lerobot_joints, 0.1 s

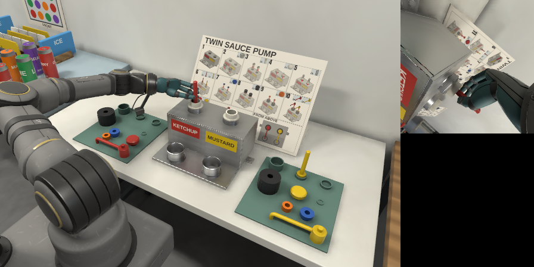R joints -81 81 -74 90 -15 43 16, 548 74 164, 5 -99 -13, 100 6 -6, 8, tips 13 28 104, 20 50 106, 5 48 106. Torso joints 535. Base. Camera -136 -322 616, 70 38 -60, 49 -87 2
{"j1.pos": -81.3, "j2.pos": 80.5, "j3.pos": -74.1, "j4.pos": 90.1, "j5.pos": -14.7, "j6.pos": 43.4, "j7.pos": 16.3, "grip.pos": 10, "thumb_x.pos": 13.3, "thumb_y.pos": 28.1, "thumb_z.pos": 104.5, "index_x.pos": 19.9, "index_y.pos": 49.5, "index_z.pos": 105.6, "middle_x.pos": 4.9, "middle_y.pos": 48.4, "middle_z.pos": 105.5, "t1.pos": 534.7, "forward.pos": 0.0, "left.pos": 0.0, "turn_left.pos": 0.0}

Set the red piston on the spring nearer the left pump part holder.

{"j1.pos": -81.3, "j2.pos": 80.5, "j3.pos": -74.1, "j4.pos": 90.2, "j5.pos": -14.7, "j6.pos": 43.4, "j7.pos": 16.3, "grip.pos": 12, "thumb_x.pos": 13.1, "thumb_y.pos": 27.7, "thumb_z.pos": 104.3, "index_x.pos": 19.9, "index_y.pos": 49.8, "index_z.pos": 105.1, "middle_x.pos": 4.6, "middle_y.pos": 48.8, "middle_z.pos": 105.3, "t1.pos": 534.7, "forward.pos": 0.0, "left.pos": -0.1, "turn_left.pos": 0.0}
